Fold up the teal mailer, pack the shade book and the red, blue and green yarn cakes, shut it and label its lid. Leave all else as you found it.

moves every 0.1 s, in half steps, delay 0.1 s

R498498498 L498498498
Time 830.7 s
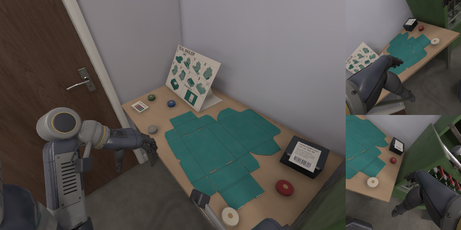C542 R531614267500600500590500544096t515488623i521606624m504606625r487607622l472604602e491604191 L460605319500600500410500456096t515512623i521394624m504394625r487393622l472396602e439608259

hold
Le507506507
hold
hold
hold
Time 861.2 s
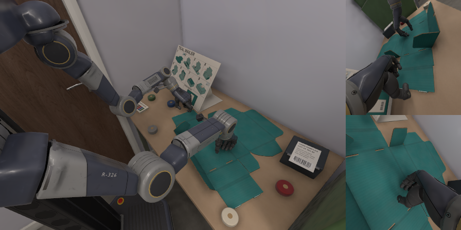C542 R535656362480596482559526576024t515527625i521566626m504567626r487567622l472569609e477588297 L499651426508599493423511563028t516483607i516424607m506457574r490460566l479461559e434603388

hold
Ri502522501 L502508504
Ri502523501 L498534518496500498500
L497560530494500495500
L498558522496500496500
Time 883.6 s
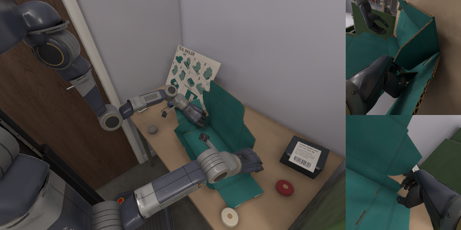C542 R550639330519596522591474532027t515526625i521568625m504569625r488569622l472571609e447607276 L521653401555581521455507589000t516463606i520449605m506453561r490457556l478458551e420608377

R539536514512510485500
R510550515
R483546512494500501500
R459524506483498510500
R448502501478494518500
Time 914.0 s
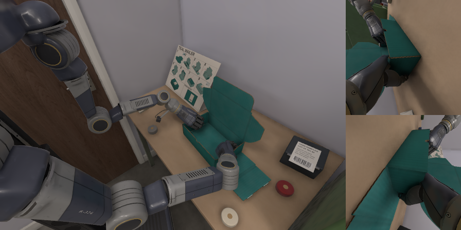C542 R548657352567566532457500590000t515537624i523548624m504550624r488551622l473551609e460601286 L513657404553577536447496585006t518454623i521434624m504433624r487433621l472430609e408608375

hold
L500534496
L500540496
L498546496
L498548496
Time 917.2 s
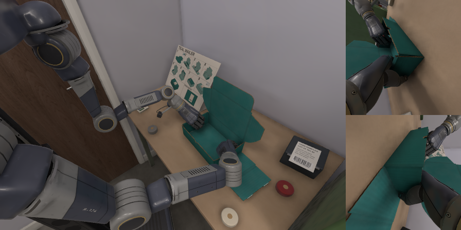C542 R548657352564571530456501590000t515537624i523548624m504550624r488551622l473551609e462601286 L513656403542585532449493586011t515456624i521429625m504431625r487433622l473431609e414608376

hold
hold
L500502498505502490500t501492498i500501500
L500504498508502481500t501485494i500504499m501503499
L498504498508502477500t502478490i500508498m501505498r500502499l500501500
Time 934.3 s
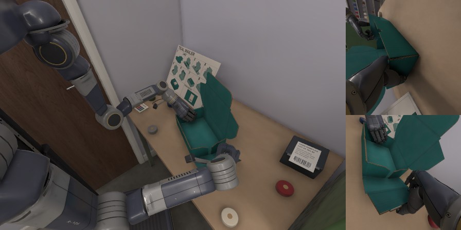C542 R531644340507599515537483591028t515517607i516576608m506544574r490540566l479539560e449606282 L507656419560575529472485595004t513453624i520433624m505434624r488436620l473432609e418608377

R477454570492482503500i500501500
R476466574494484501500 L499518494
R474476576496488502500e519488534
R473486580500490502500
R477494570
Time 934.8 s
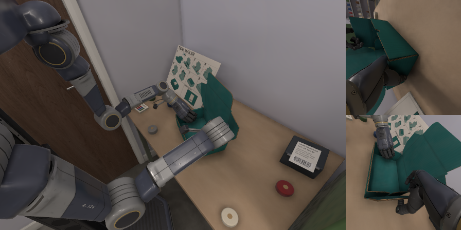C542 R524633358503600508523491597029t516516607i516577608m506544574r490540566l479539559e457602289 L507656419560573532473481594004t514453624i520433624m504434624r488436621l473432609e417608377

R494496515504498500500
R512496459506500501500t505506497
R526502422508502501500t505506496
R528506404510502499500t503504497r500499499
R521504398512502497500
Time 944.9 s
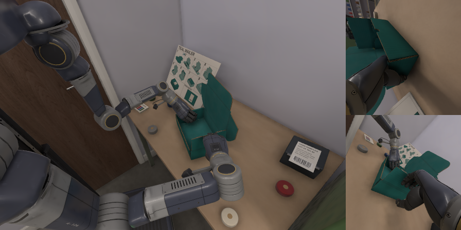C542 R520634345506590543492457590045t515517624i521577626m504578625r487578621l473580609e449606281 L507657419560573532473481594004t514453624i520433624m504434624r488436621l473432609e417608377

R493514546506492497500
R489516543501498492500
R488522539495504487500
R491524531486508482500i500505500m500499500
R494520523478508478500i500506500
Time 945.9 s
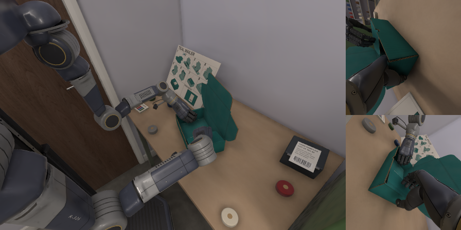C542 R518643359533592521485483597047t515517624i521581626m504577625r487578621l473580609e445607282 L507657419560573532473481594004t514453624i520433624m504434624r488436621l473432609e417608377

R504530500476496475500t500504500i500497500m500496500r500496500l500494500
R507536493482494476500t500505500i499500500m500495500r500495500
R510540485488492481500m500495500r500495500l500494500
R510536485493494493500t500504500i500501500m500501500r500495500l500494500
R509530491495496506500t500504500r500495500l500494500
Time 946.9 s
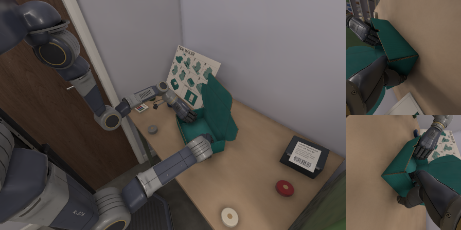C542 R521656358544589508476503597037t515527624i521581626m504577625r487573622l472565609e447606283 L507657419560573532473481594004t514453624i520433624m504434624r488435621l473432609e417608377

Rt500504500l500501500
Rt500504500
hold
Rt499503500m500499500
Rt499503500r501499500
Rt500503500
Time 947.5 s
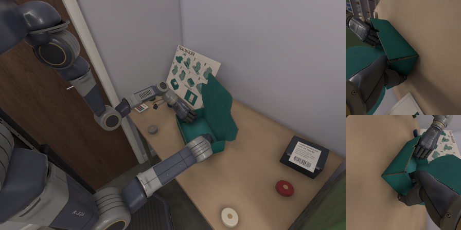C542 R521656357544589507477503597031t515533624i521581626m504577625r487573622l472566609e447606283 L507657419560573532473481594004t514453624i520433624m504434624r488435621l473432609e417608377

Rt500503500
Rt500503500r500499500
Rt500503500m500499500
Rt500504500
Rt500504499i500497500m500498500r500500499l500509500
Rt502514494i500491499m501495499r500499500
Rt503524489i500485498m501491498r500497499
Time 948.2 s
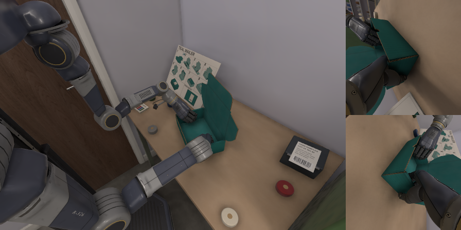C542 R521656357544589507477503597026t515538625i521581626m504578625r487574621l472571609e447606283 L507657419560573532473481594004t514453624i520433624m504434624r488435621l473432609e417608377

Rt503526487i499484497m501490497r501496499
Rr501495499l500499500
Rm500491498
R500500500
Ri500487498
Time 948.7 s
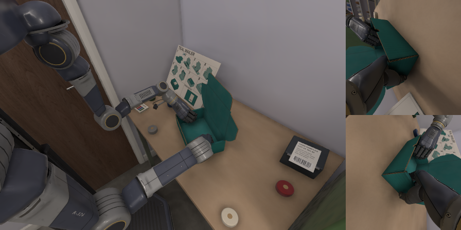C542 R521656357544590507477503597021t515540623i521578625m504575624r488572621l472574609e447606283 L507657419560573532473481594004t514453624i520433624m504434624r488435621l473432609e417608377

R500498500
hold
hold
hold
hold
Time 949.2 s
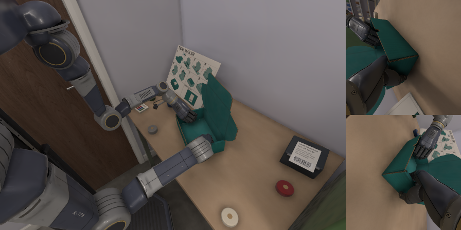C542 R521656357544590507477503597019t515541623i521576625m504574624r488571621l472574609e447606283 L507657419560573532473481594004t514453624i520433624m504434624r488435621l473432609e417608377

hold
hold
R500498502
hold
R500496502
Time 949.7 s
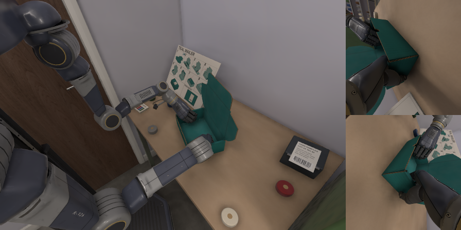C542 R521656357544590507477503597018t515541623i521576625m504574624r488571621l472574609e447606283 L507657419560573532473481594004t514453624i520433624m504434624r488435621l473432609e417608377

hold
hold
hold
hold
R500500500506500501500
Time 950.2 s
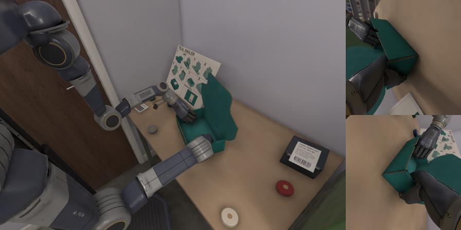C542 R521655357544590507477503597018t515542623i521575625m504573624r488571621l472574609e447606283 L507657419560573532473481594004t514453624i520433624m504434624r488435621l473432609e417608377

R500498498512500503500
R500498498514500503500
R500498498514500503500t503522490r500496500l500499500
R500498498514500503500
R500498498512502503500m500493498r500495499
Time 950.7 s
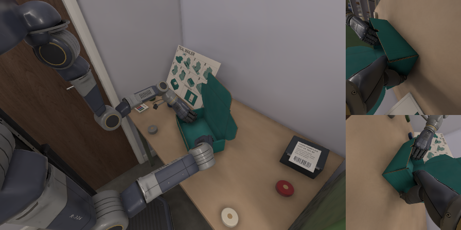C542 R521655356541590517477493597015t515543622i521574625m504573624r488572621l472573609e446607282 L507657419560573532473482594004t514453624i520433624m504434624r488436621l473432609e417608377

R500498500508502503500r500494499
Ri500491498m500493498r500493498
hold
hold
Ri500493499
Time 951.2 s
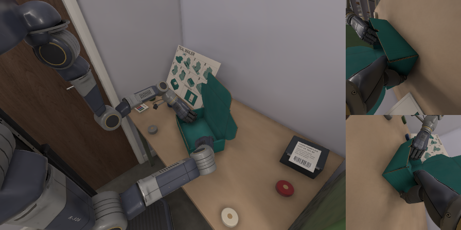C542 R521655356540589520477488597012t515544622i521571624m504572624r487571621l472573609e445607282 L507657419560573532473482594004t514453624i520433624m504434624r488436621l473432609e417608377

hold
hold
R500498498506500501500t504520491i499493498m500493498l500498500 L498516498
R501498494512500503500
R503500492516500504500 L496518500
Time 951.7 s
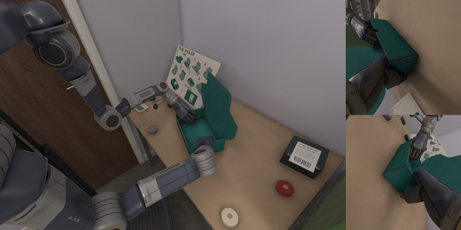C542 R521655356539589523477486596010t515545622i521571624m504571624r487571621l472573609e445607281 L507657419560573532473482595004t514453624i520433624m504434624r488436621l473432609e417608377

R503500490514502503500i500493499l501498500
R503498492508502501500r501493499 L496516502502500502500
Rl500497500
hold
Rr500492498
hold
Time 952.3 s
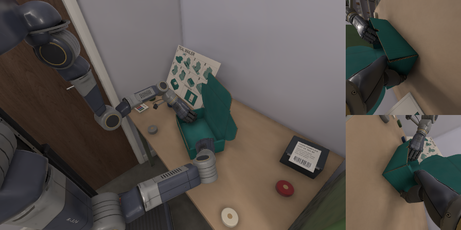C542 R521656355538588528477480595008t515546622i521569624m504570624r488571622l473574609e444607281 L507657419560573531473482595004t514452623i520432624m504433624r488435621l473432609e417608377

hold
R502496496499502490500t504517493i500495499
R502496500492502479500
R500498502491504475500
R500500504491504475500t502515494m500494499l500497500
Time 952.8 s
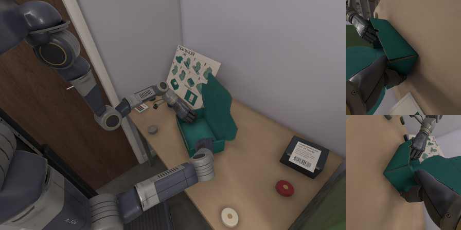C542 R522656355545586524477486596006t516547622i521568624m504569624r488570621l472573609e442607280 L507657419560573532473481594004t514452623i520432624m504433624r488435621l473432609e417608377

R499502506488502477500m500493499
R497506508488502479500r500493498
R497510508492502481500t499516493i499494499m500493498l500498500
R497522506494502483500
R498528504496500485500t498519492
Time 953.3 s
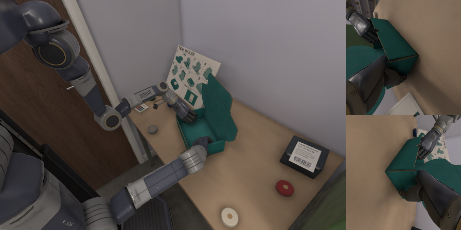C542 R522656356560579514477499597006t519546623i521567624m504567625r488567621l473570609e439608279 L507657419560573532473481594004t514452623i520432624m504433624r488435621l473432609e417608377

R496534504495498487500t500523489i500493498r500499500l500498500
R498536504t500523489 L498518500
R496536502r500499500
hold
hold
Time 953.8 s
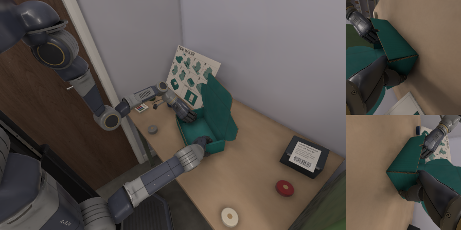C542 R522656356564576511479503598005t518546624i521566624m504566624r487567621l473567609e438608279 L507657419560573533472481594004t514452623i520432624m504433624r488435621l473432609e418608377

R496544500499496492500t500522490i499495499m501496499
R496552500t500521490
R494552497t500520490m500497499l500501500
Rt500520491i500496499
R494552497
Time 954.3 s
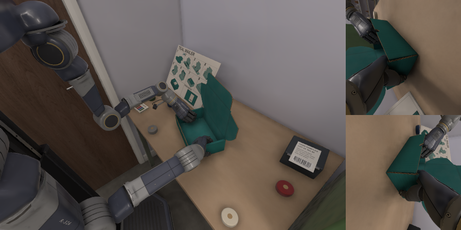C542 R522656356564576511480502598005t517546624i520566624m504567625r487567621l473568609e439608279 L506656419560573533472481594004t514452623i520432624m504433624r488435621l473432609e418608377

hold
R492550497t501522489i500494499m501495499l500499500
R492538497496496496500t502525487i500492498m501495498
R494524499496494498500t502526486
R494510501498494500500m500494498
R494498501498496502500
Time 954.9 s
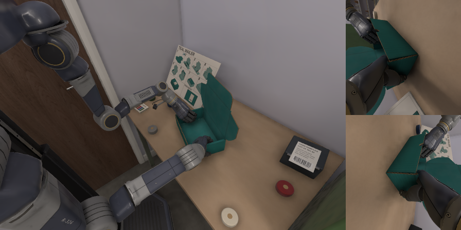C542 R522656356562578510479504598005t516547623i520567624m504567624r487567621l473567609e439608279 L506657419560573533472481594004t514452623i520432624m504434624r488435621l473432609e417608377

R496494504r501497499
hold
hold
Rr500498500
hold
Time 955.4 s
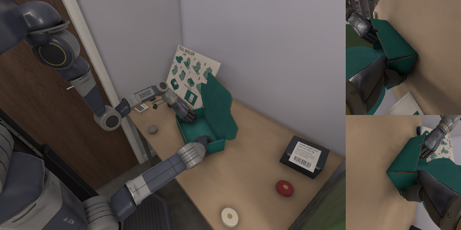C542 R522656356561579509478505598004t516547623i520567624m504567624r488567621l473567609e439608279 L507657419560573532472481594004t514452623i520432624m504434624r488435621l473432609e417608377

hold
R498498498504498502500r500497499 L498518502
R501498492 L498518504
R503498488506500505500t503524487i500491497 L497518506
R504498484506500505500i500490497m500493497 L497518510
R506498481506498505500l500499500 L495518512
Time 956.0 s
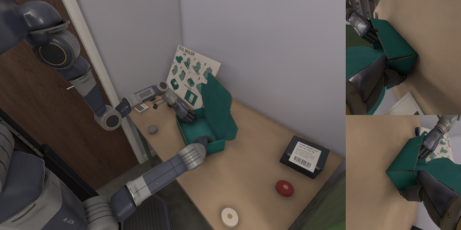C542 R522655355558580511478503598004t516548623i521567624m504568625r488568621l473568609e439608279 L507657419560573532473481594004t514452623i520432624m504433624r487435621l473432609e417608377

R508498477506500505500t502523488 L495518514
hold
R512500483504500500500t502522488m500491498r500496499
hold
R510500485
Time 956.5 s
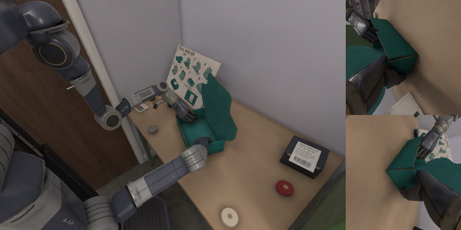C542 R521655354556582512477501597004t517551622i521570625m504570625r487570622l473570610e440608279 L507657419560573532473481595004t514451623i520431624m504432624r487434621l473432609e418608377

R510502485502502496500
R507508489501502488500
R503516492500502480500
R502520496500502482500
R500530498499502486500 L495518514
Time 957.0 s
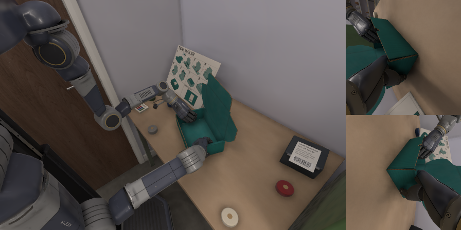C542 R522655354561578512477503597004t518552622i522571625m504571626r487571622l473570610e438608278 L507656419560573532473481594004t514451623i520431624m504432624r487434621l473432609e418608377

R500538500499500486500 L497518512
R498542502 L497518508
R498544502497500486500 L498518504
L500518500
hold
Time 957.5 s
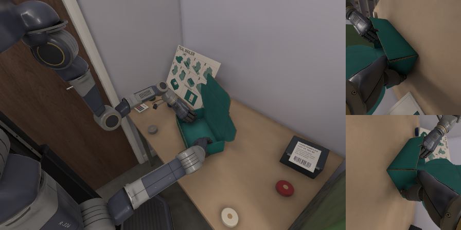C542 R522656355562578513478501598004t518550622i521569625m504569626r487570622l473569610e438608279 L507656419560573533472481594004t514451623i520431624m504432624r487434621l473432609e418608377

hold
R498542504492500485500 L500512500493502505500t504480491i500507499m500504499r500502500
R495542508486500482500 L500506500487502509500t501493498i500503500m500502500r500501500
R495538508484498482500 L502500498485502510500t500501500i500499500m500499500r500499500l500499500
R495536508485498486500 L502494498485500510500t500501500i500497500m500497500r500497500l500497500
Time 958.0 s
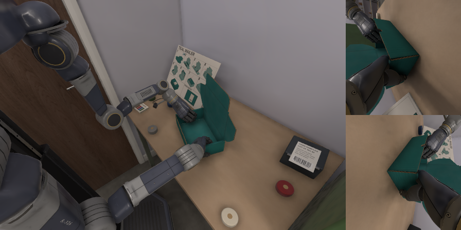C542 R522656355564576508479508597004t517548623i521567624m503567625r487567621l473567609e439608279 L506656419558577528474485595006t513453624i520432625m504432625r487434621l473432609e420608378

R495534510485498490500 L504488496485500508500t500502499i500496500m500496500r500496500l500496500
R495532510485498490500 L506484499485500508500t500501499i500495500m500495500r500495500l500495500
R493530505 L504478498485498510500t500517499i500487501m500488501r500489500l500491500
Ri500492498r500498500l500501500 L502468498483492512500t502520499i501490501m500492501r500492500
L498452500480484516500t501525497i501495500m500497500r500497500l499497500
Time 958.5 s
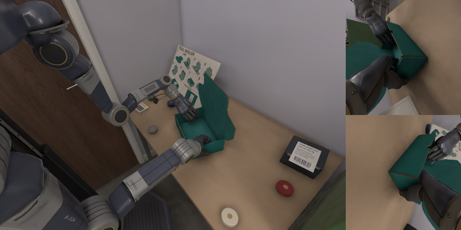C542 R522657357568573502479517596004t515546623i520566623m503565625r487565621l473567609e439608280 L506652417550585517473496596030t514467625i520421625m504422625r487425621l473424609e426606380

L494442503478480518500t501512499i501502500m500503500r500502500l499501500
L495440508478478518500t500503501i500505500m500505500
L495446512478478518500i500506500l500501500
L497462514479474510500i500505500
L496480516482470502500
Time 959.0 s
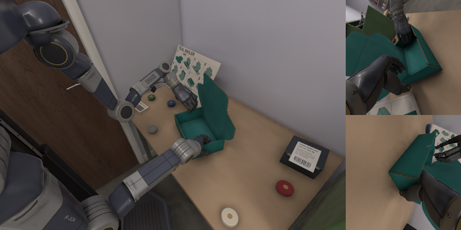C542 R522657357568573502479517596004t515546623i520566623m503565624r487565621l473568609e439608280 L504637418534594507454510588042t515482625i521424625m504425625r487425621l472423609e432604382

L496488518486468499500t500499500
L498492520486468497500
L500496520486468495500
L500496522486468495500
L498496522486466495500
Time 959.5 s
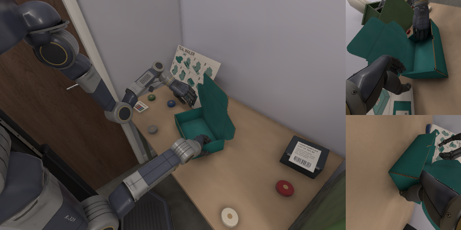C542 R522657357569573502479517596004t515546623i520566623m503565624r487565621l473568609e439608280 L503634423535594504430523568040t515481625i521426625m504426625r487425621l472423609e429605381

L498496522486466495500
L500498522486468495500
L500498522488468495500
L500496522488468495500
L500496522486466495500
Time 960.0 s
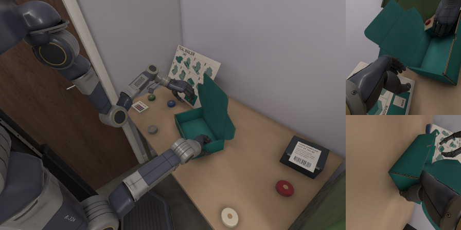C542 R522657357569573502479517596004t515546623i520566623m503565624r487565621l473568609e439608280 L503633429538592504415534540040t515481625i521426625m504426625r487425621l472423609e424607378

L500498522486466495500
L500496522486468495500
L502496520486468497500
L506498519486468497500
L514498520488468495500
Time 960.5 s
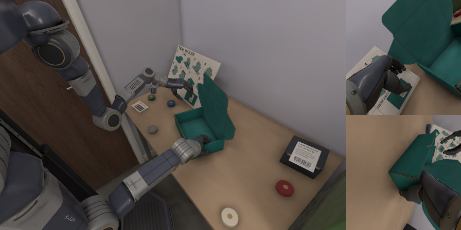C542 R522657357569573502479517596004t515546623i520566623m503565624r487565621l473568609e439608280 L503631435541591504409541506040t515481625i521426625m504426625r487425621l472423609e417608375

L526500523490470495500
L556504520494478497500e537494496
L583506513498484498500
L573504490500490498500
L542502468
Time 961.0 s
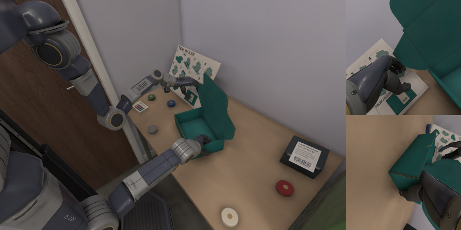C542 R522657357569573502479517596004t515546623i520565623m503565624r487564621l473568609e439608280 L518631439543590508412544482040t515481625i521426625m504426625r487425621l472423609e424607374

L494504457502510502500
Rm501496498r500498500l500499500 L456506457502522504500
R494528499494500501500 L447508448501530506500
L458508437503532506500
Rr500501500 L481506434503528506500
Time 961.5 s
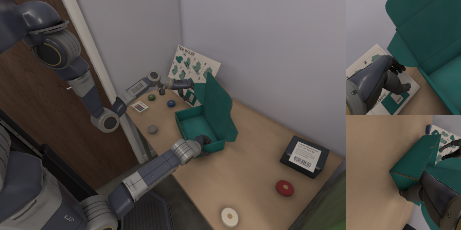C542 R522657357569572503479517596004t515546623i519566623m504565624r487563621l473567609e439608280 L509631427543590500410543496040t515481625i521426625m504426625r487425621l472423609e413608374

L503502434504524504500i501500500
L523500434502516502500
L533502439
L524502462
L505500490i501497501
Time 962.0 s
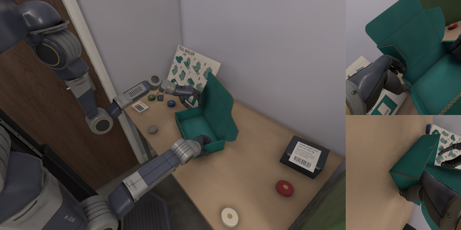C542 R522657357569572502479517596004t515546623i519566623m504565624r487564621l473567609e439608280 L513632412541591497409541507039t515481625i521428625m504426625r487425621l472423609e409608374

L475498524
L448496551
Rr500499500 L437494564i500498500
L439494560
L464496536i500500499
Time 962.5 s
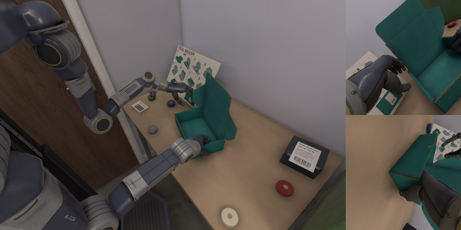C542 R522657357569572501480518596004t515546623i519565623m504565624r487564621l473567609e439608280 L502630422541591497409541507041t515481625i522425626m504426625r487425621l472423609e408608373

Li499501500
hold
L502502500
hold
L500496498t500504500i500497500m500496500r500497500l500496500
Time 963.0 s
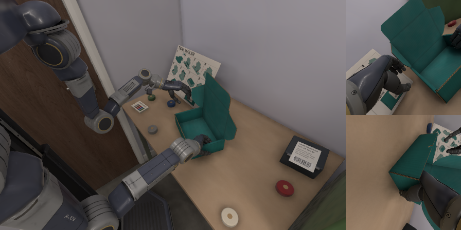C542 R522657357569572501480518596004t515546623i519565623m504565624r487564621l473567609e439608280 L499630425541591497409541507040t515481625i521426626m504426625r487425621l472423609e409608373

L504464478500496498500t500506500i500494500m500494500r500494500l500495500
L509432457500494496500l500495500
L510418445500494496500
L510416445498494496500
L510414445498494496500m500499500
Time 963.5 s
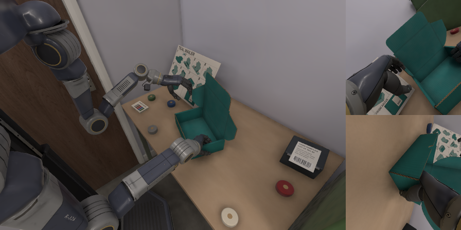C542 R522657357569572501480518596004t515546623i519565623m504565624r487564621l473567609e439608280 L500615416543590499410543504051t515486625i521420626m504420625r487419621l472418609e403608373

L510416445500494496500
L516420445500492496500
L524424444498492496500
L544436442499490494500
L562452442501488494500
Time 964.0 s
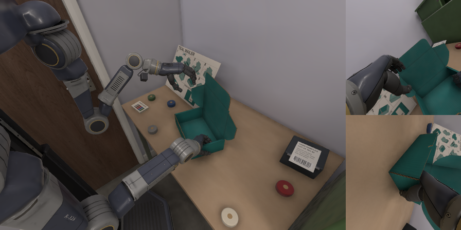C542 R522657357569572501480518596004t515546623i519565623m504565624r487564621l473567609e439608280 L505592401547588502412547497052t515487625i521420626m504420625r487419621l472417609e405608374

L576464448500486496500e571496479
L583476460500484496500
L586498485500484498500
L580520506500484500500
L543542509500488500500
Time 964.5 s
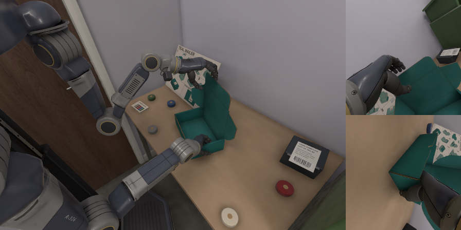C542 R522657357569572501480518596004t515546623i519565623m504565624r487564621l473567609e439608280 L527586391549587509415550485052t515487625i521420626m504420625r487419621l472417609e423607369

L498556500500492498500
L461540492
L439516488500498500500
L433508485
L433512483
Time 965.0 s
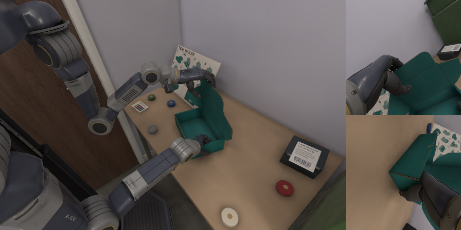C542 R522657357569572501480518596004t515546623i519565623m504565624r487564621l473567609e439608280 L521595390549586512416550480052t515487625i521420626m504420625r487419621l472417609e413608372

L436516481500498500500
L435520483
L439528484500498502500
L446536482500496502500
L456550483498494502500i501503499m500502500
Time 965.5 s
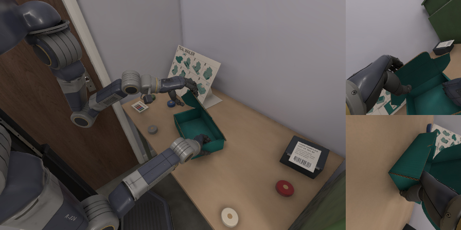C542 R522657358569572501480518596004t515546623i519566623m504566624r487564621l473567609e439608280 L503600385549586513416551478054t515487625i521417626m504418625r487418621l472417609e390606384

L469562487497492506500
L495570493499492510500i501506500m500505500r500502500e487492513
L520568502497494510500i500505500e514506497
L545552511497494510500m501505500
L559532514497494510500m501504500
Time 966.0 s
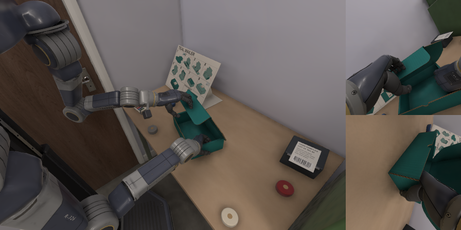C542 R522657358569572502479518596004t514547623i519566623m504566624r487565621l473567609e439608280 L500614383545588515416547472052t515487625i521422625m503419625r487420621l472417609e381603389

L545518515495500510500i500499500
L515508514493506509500m500499500
L467502511487516511500i500498500m500498500
L434502511484522516500
L462512518490522523500m500498500
